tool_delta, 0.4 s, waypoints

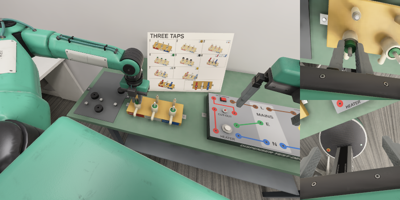R 286 256 167, 0 100 0, 90 0 -43, 110. L -61 463 357, 0 100 0, 97 0 -25, 20. Base. Head 25 52. Camera 544, 0 79 61, 100 0 0

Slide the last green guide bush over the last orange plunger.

R500500500500500500500 L500500501500500500515 B500500500
